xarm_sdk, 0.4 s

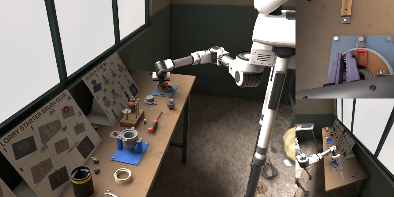R 777 -213 41, 22 -64 -74, -94 -33 1, 8. Base. Camera 187 1330 793, 36 -81 -47, -92 -40 -3
arm.set_servo_cartesian([777.2, -213.1, 40.5, 179.5, -42.3, -70.1])
arm.set_gripper_position(59)
base.move(0.0, 0.0, 0.0)

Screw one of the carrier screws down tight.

arm.set_servo_cartesian([777.0, -213.2, 40.5, 179.7, -42.5, -70.2])
arm.set_gripper_position(136)
base.move(0.1, 0.0, 0.0)
